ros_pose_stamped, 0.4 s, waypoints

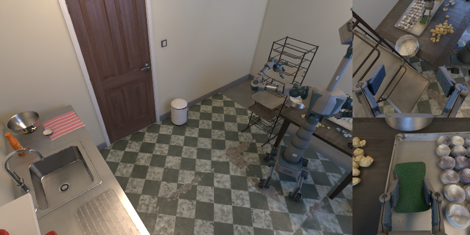R 451 -214 758, 33 75 -58, 92 -39 1, 46. L 384 346 1161, 30 -69 -66, -95 -13 -30, 96. Base. Camera -1864 486 2256, 67 34 -66, 45 -89 0
right_pose: {position: {x: 0.4505, y: -0.2142, z: 0.7579}, orientation: {x: -0.740, y: -0.490, z: -0.386, w: 0.251}}
right_gripper: {position: 0.0457}
left_pose: {position: {x: 0.3836, y: 0.3455, z: 1.1605}, orientation: {x: 0.644, y: -0.643, z: 0.385, w: 0.155}}
left_gripper: {position: 0.0960}
base: {forward: 0.0000, left: 0.0000, turn_left: 0.000}

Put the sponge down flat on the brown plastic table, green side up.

right_pose: {position: {x: 0.4308, y: -0.2361, z: 0.8076}, orientation: {x: -0.748, y: -0.482, z: -0.387, w: 0.244}}
right_gripper: {position: 0.0433}
left_pose: {position: {x: 0.3842, y: 0.3449, z: 1.1604}, orientation: {x: 0.644, y: -0.643, z: 0.384, w: 0.154}}
base: {forward: 0.0000, left: 0.0003, turn_left: -0.001}
